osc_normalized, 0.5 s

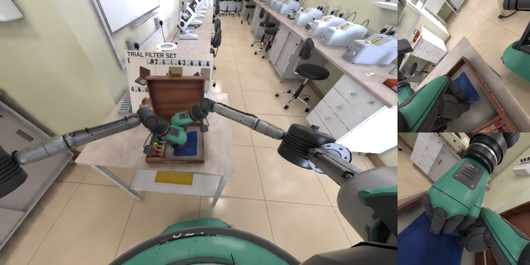R 531 38 37, 7 21 -97, 8 97 22, 0, tips 16 38 124, 23 52 126, 5 51 125, -12 47 122, -28 49 109. L 453 44 36, 20 17 -97, 9 98 19, 0, tips 13 -38 125, 20 -52 126, 3 -51 126, -13 -48 122, -28 -49 110. Base. Head -7 46. Camera 111 -10 546, 63 -9 -77, -13 -99 1

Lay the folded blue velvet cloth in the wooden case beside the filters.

[0.002, 0.009, -0.011, 0.000, 0.000, 0.000, 1.00, 0.000, 0.000, 0.000, 0.000, 0.000, 0.000, 0.000, 0.000, 0.000, 0.000, 0.000, 0.000, 0.000, 0.000, 0.000, -0.001, 0.009, -0.005, 0.000, 0.000, 0.000, 1.00, 0.000, 0.000, 0.000, 0.000, 0.000, 0.000, 0.000, 0.000, 0.000, 0.000, 0.000, 0.000, 0.000, 0.000, 0.000, 0.000, 0.000, 0.000, 0.000, 0.000]
